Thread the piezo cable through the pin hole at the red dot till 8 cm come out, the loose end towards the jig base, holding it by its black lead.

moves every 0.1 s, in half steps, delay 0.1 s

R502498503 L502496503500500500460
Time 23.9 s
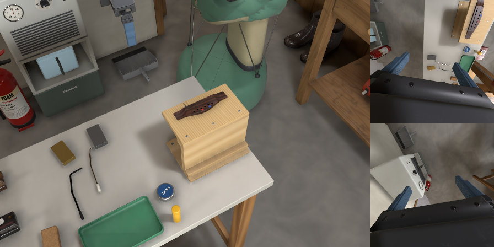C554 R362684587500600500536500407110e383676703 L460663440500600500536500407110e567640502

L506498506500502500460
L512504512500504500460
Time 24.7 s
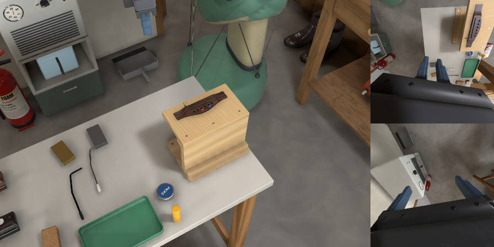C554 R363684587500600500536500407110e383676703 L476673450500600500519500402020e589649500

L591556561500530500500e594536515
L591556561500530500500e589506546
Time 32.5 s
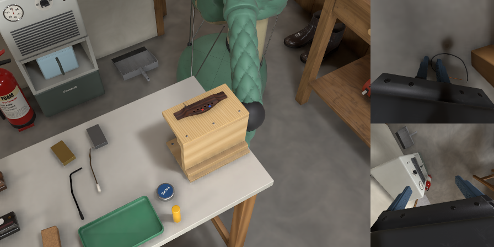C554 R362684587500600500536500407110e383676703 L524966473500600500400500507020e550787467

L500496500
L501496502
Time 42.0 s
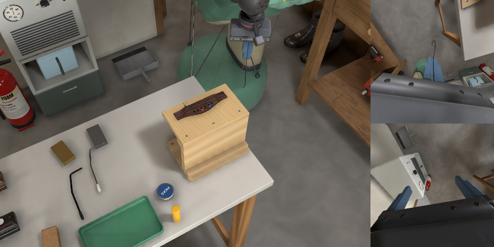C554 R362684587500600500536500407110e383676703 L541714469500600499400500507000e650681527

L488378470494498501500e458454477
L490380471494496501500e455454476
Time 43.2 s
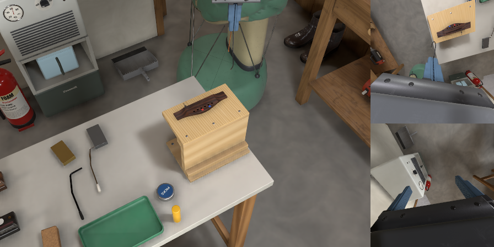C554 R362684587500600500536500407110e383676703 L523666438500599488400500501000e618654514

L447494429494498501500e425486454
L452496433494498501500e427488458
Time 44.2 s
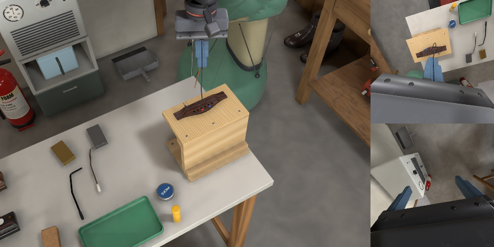C554 R362684587500600500536500407110e383676703 L506669414501599483400500498000e599652502

hold
L499498503
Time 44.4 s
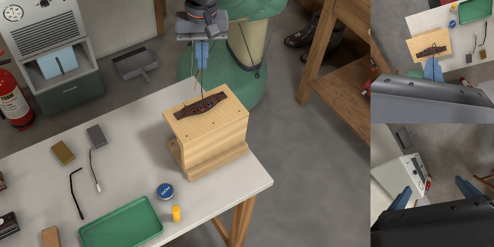C554 R362684587500600500536500407110e383676703 L506670414500599483400500498000e599652502

hold
hold
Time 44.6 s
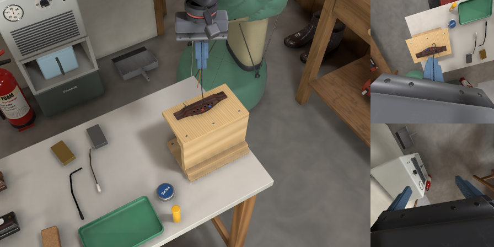C554 R362684587500600500536500407110e383676703 L506670414501598483400500498000e599653502

hold
hold
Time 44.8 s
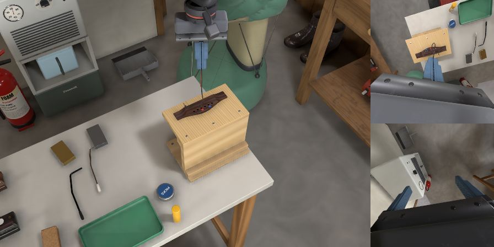C554 R362684587500600500536500407110e383676703 L506670414501598483400500498000e599653502

L503496505
L503494505
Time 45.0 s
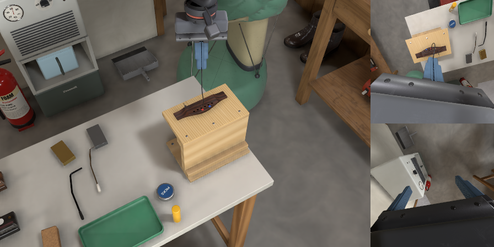C554 R362684587500600500536500407110e383676703 L506670414500598483400500498000e599653502

hold
L502496503
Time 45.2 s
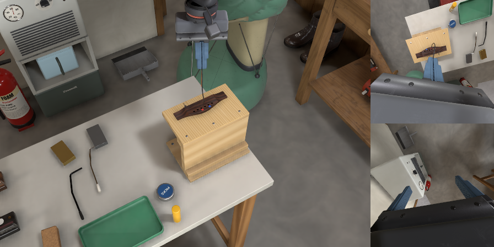C554 R362684587500600500536500407110e383676703 L506670414500598483400500498000e599653502

hold
hold
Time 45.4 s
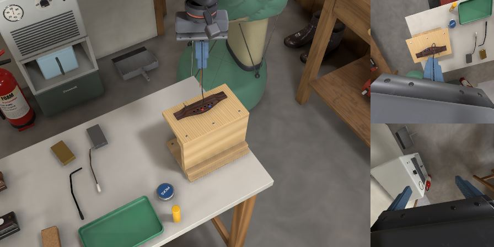C554 R362684587500600500536500407110e383676703 L506670414500598483400500498000e599653502

hold
hold
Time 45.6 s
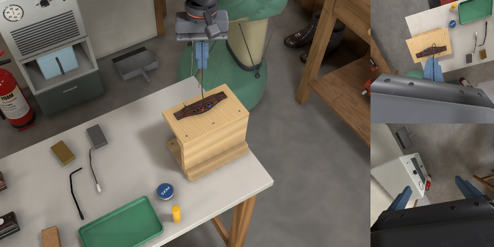C554 R362684587500600500536500407110e383676703 L506670414500598483400500498000e599653502

hold
hold
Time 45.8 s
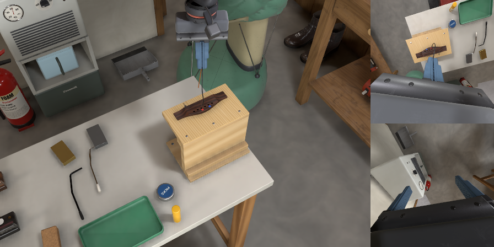C554 R362684587500600500536500407110e383676703 L506670414500598483400500498000e599653502

hold
hold
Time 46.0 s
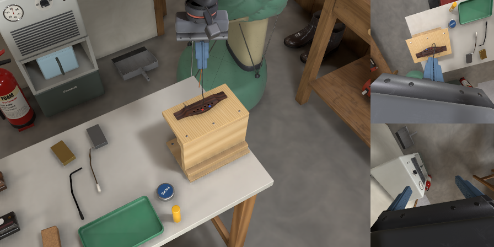C554 R362684587500600500536500407110e383676703 L506670414500598483400500498000e599653502

hold
hold
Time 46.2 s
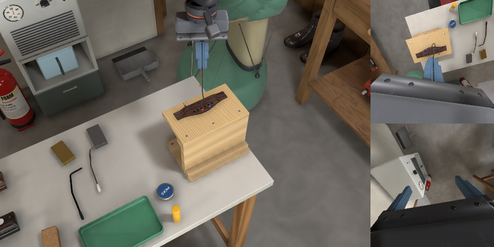C554 R362684587500600500536500407110e383676703 L506670414500598483400500498000e599653502

hold
hold
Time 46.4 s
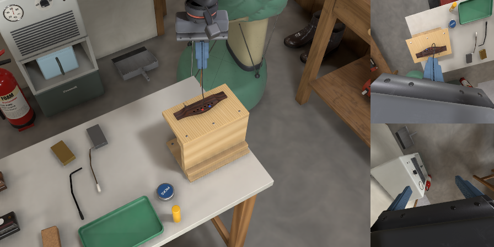C554 R362684587500600500536500407110e383676703 L506670414500598483400500498000e599653502

hold
L502498503
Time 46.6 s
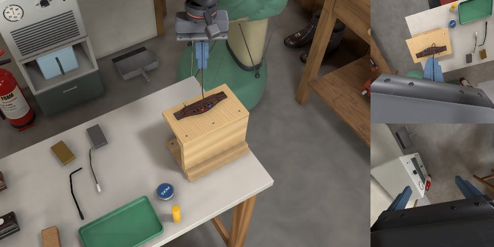C554 R362684587500600500536500407110e383676703 L506670414500598483400500498000e599653502

L501500502
L499502503
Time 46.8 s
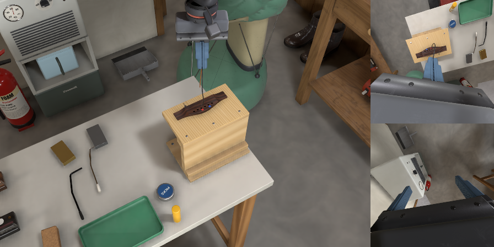C554 R362684587500600500536500407110e383676703 L506670414500598483400500498000e599653502

L499502503
L501502502
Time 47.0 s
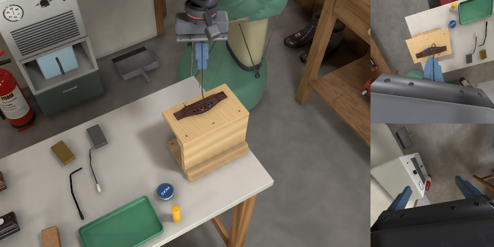C554 R362684587500600500536500407110e383676703 L506671414500599483400500498000e600653502

L501502502e487500494
L501504502e488500496
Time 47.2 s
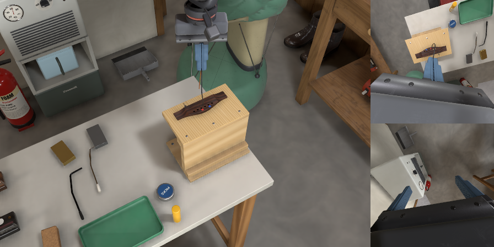C554 R362684587500600500536500407110e383676703 L506671414500598483400500498000e600653502

L502504503
L502504503
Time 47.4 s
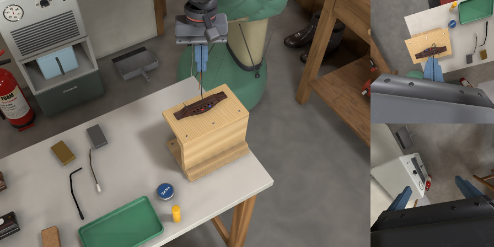C554 R362684587500600500536500407110e383676703 L506672414500598483400500498000e600653502

L502502503
L502502503
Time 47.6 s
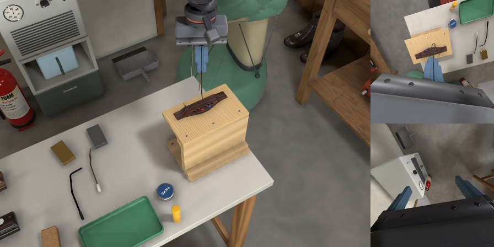C554 R362684587500600500536500407110e383676703 L506673414501598483400500498000e600653502

L502502503
L500504504
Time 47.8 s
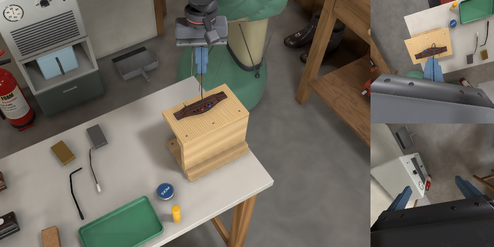C554 R362684587500600500536500407110e383676703 L506674414501598483400500498000e600654502

L500502504
L501500502
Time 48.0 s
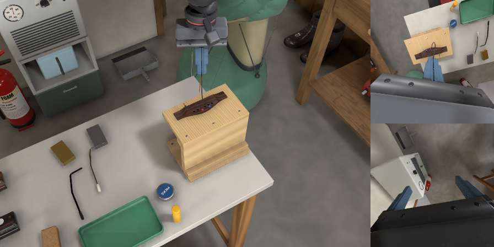C554 R362684587500600500536500407110e383676703 L506675414500599483400500498000e601654501

L501500502
hold
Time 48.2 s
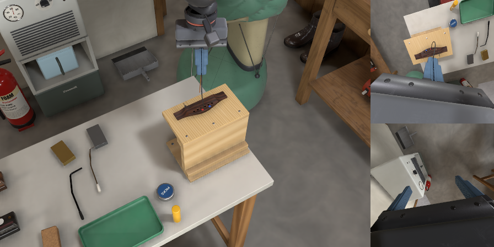C554 R362684587500600500536500407110e383676703 L506675414500598483400500498000e600654501

hold
hold
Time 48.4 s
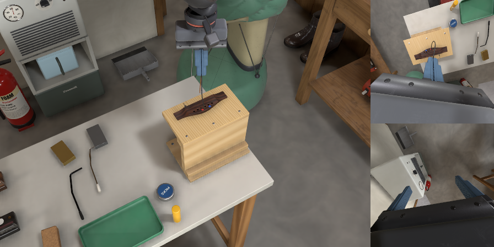C554 R362684587500600500536500407110e383676703 L506675414500599483400500498000e601654501

hold
L501496506
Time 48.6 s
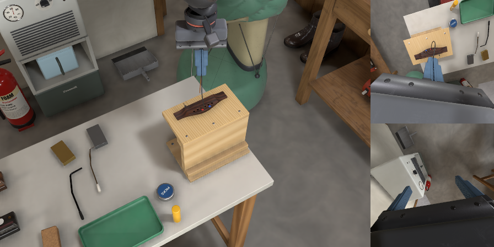C554 R362684587500600500536500407110e383676703 L506675414500598483400500498000e601654501

L502496511498500501500
L502496515496500500500
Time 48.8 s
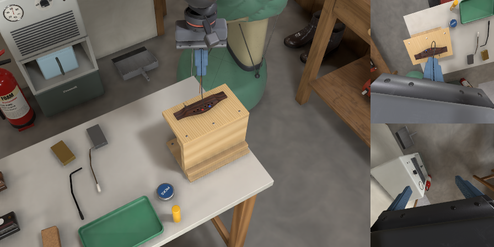C554 R362684587500600500536500407110e383676703 L506675414500598483400500498000e601655501

L503496520495500499500
L500496523495500499500
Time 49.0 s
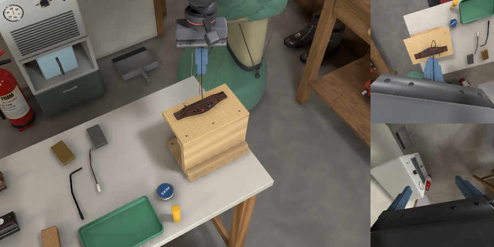C554 R362684587500600500536500407110e383676703 L506675416500598481400500498000e603654503

L500498526494500501500
L502498527494500501500e508496509
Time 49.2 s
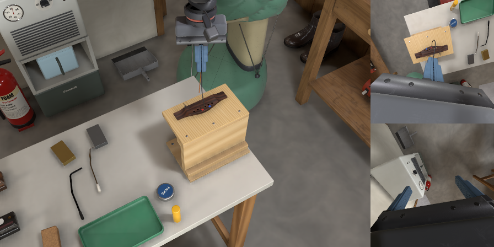C554 R362684587500600500536500407110e383676703 L506675418501598479400500498000e604654504

L502500527493500500500
L501500528493500500500
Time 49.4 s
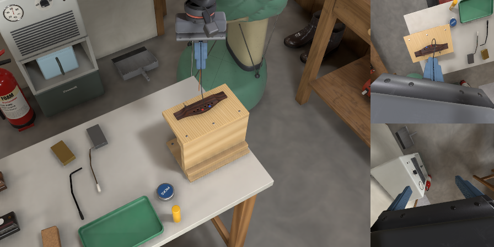C554 R362684587500600500536500407110e383676703 L506676420500597476400500498000e606653506

L501502528493500500500
L501504525493500500500
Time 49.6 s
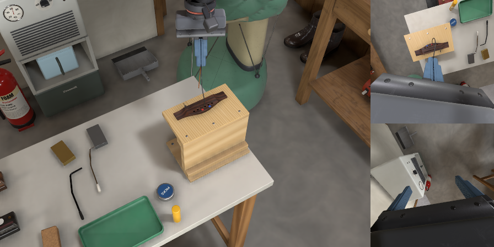C554 R362684587500600500536500407110e383676703 L506676423501597474400500498000e608653507

L501504525493500500500
L501504525494500501500
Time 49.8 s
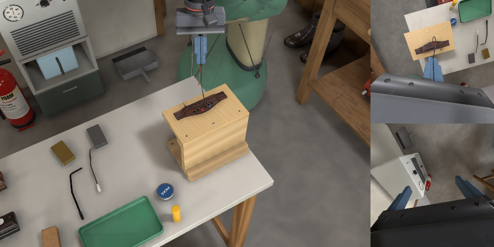C554 R362684587500600500536500407110e383676703 L506677425501596471400500498000e610653508

L502504527496500500500
L501506525e500496504
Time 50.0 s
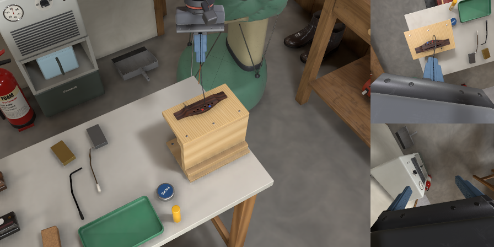C554 R362684587500600500536500407110e383676703 L506678428500595469400500498000e612654510

L499506522497500499500
L500506516
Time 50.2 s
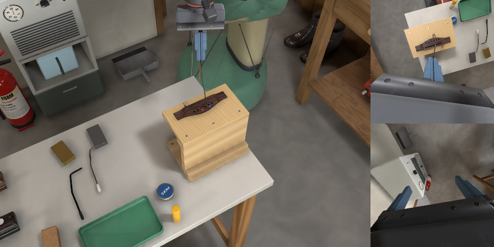C554 R362684587500600500536500407110e383676703 L506679430501595468400500498000e613653511

L502508511
L502510503
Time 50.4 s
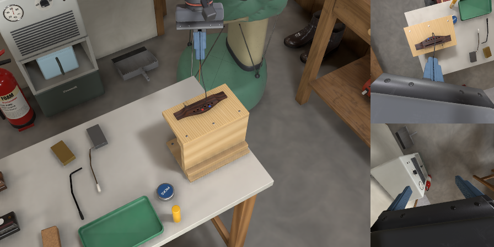C554 R362684587500600500536500407110e383676703 L505680431501595468400500498000e613653511

L502510499
L501508497
